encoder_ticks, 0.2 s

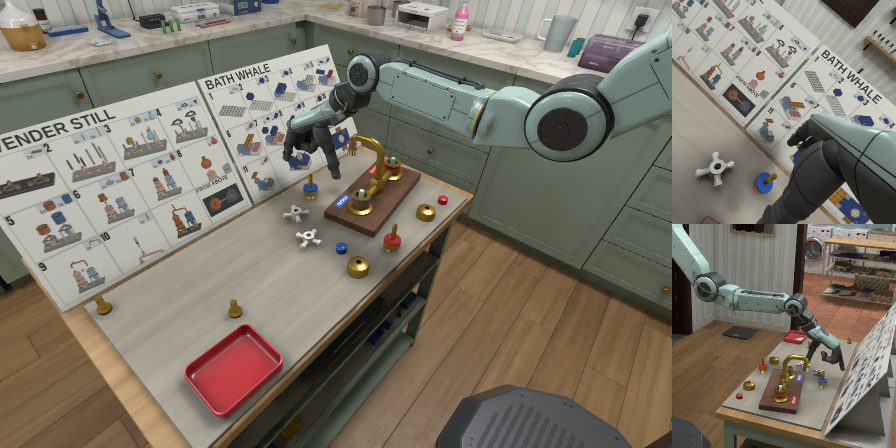R joints -2 34 59 7 -57 -11, 799 62 102, 0 0 -100, 98 19 0, 83, tips 19 -13 147, 20 126 148, 8 52 90, -13 48 79. Torso joints 691. Base. Camera 264 590 561, 49 -58 -65, -74 -67 4
2027,2438,2716,2122,1405,1921,83,19,-13,147,20,126,148,8,52,90,-13,48,79,691,0,0,2048

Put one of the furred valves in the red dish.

2038,2401,2809,2148,1349,1884,69,20,-3,148,20,116,150,8,52,90,-13,48,79,691,0,0,2048
